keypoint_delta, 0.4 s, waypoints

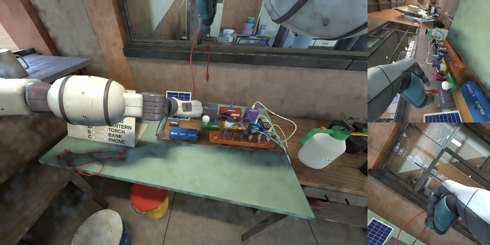R 70 54 524, 8 85 52, 11 -53 84, 0, tips 24 48 134, 28 64 136, 9 56 79. L 44 385 513, 12 65 75, -98 19 0, 12, tips 21 -36 153, 23 -81 155, 9 -54 93. Base. Camera 585, 0 66 75, 100 0 0

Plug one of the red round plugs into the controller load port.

R500500500t501506496i501495497m500499501 L500500509496501500505500500t500500500i500500500m500500500 B500500500
